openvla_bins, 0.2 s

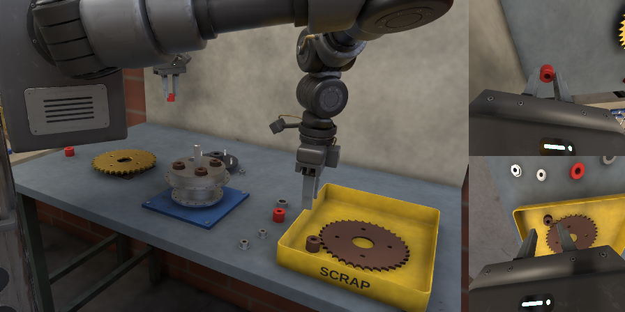R 151 83 761, -3 93 37, 39 -33 86, 40. L -233 -229 1393, -2 93 37, -77 22 -60, 27. Base. Camera 471, 3 -93 -36

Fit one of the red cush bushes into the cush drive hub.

115 100 122 129 84 112 93 139 125 88 127 138 132 1 128 128 128
